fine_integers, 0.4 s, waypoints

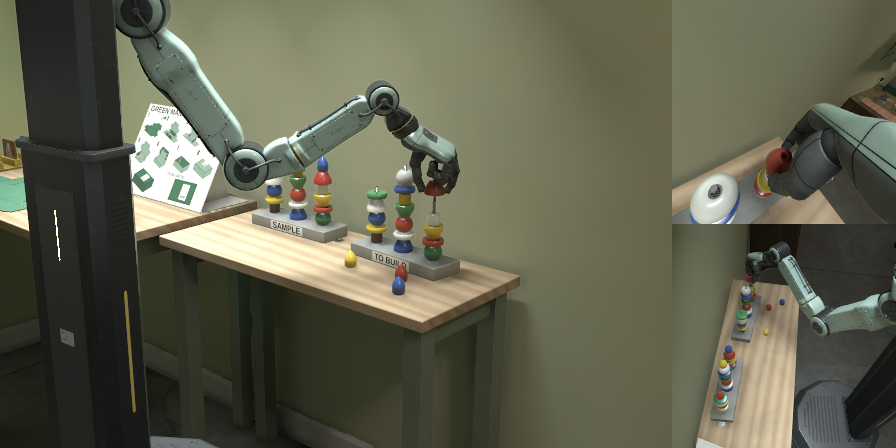R 545 -469 218, 22 13 -97, 46 -89 -1, 27, tips 20 24 148, 20 86 150, 8 54 76, -13 51 67. Camera -1237 -1545 738, 76 59 -28, 61 -79 0
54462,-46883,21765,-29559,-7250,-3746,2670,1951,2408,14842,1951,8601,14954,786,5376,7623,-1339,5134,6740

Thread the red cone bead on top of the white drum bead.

54482,-46897,19166,-29560,-7254,-3765,1135,1951,4308,14442,2203,6844,14567,786,5377,7614,-1334,5051,6791
